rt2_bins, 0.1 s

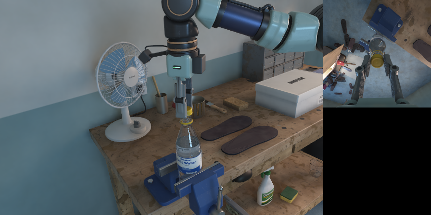R 299 398 297, 3 2 -100, 59 -81 0, 31. Camera -138 686 544, 81 -42 -42, -50 -86 -11

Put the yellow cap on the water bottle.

0 128 128 126 128 128 128 200
